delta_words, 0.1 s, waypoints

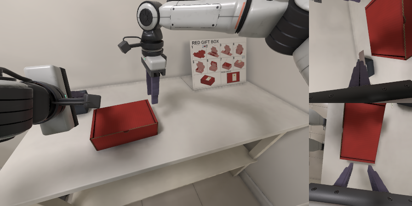R -9 273 382, 0 100 2, -30 -2 95, 52. L -238 220 304, -24 53 81, 15 85 -51, 0. Base. Head -16 39. Camera 411, 0 63 78, 100 0 0

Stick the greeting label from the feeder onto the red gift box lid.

R left 1 tipaway 0 L right 95 down 17 near 6 tipaway 5 ccw 1 tipleft 1 close 1 B500500500 E498500
